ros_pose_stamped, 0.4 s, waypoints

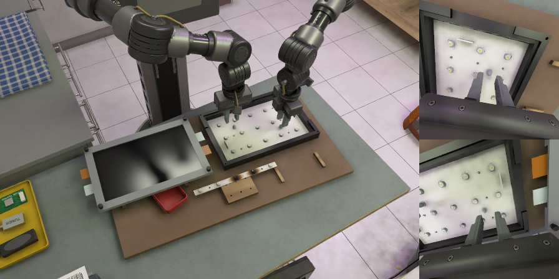R 467 74 90, 0 0 -100, -7 -100 0, 25. L 528 236 67, 0 0 -100, 100 -2 0, 25. Base. Camera 1171 -296 1053, -55 22 -81, 39 92 -1
right_pose: {position: {x: 0.4666, y: 0.0741, z: 0.0899}, orientation: {x: 0.999, y: -0.036, z: 0.001, w: 0.000}}
right_gripper: {position: 0.0246}
left_pose: {position: {x: 0.5278, y: 0.2364, z: 0.0675}, orientation: {x: 0.715, y: 0.700, z: -0.001, w: 0.000}}
left_gripper: {position: 0.0246}
base: {forward: 0.0000, left: 0.0000, turn_left: 0.000}

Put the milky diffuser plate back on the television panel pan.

right_pose: {position: {x: 0.4754, y: -0.0105, z: 0.0980}, orientation: {x: 0.984, y: -0.177, z: -0.002, w: 0.000}}
left_pose: {position: {x: 0.5202, y: 0.2024, z: 0.0974}, orientation: {x: 0.715, y: 0.700, z: -0.001, w: 0.000}}
base: {forward: 0.0002, left: 0.0000, turn_left: 0.000}
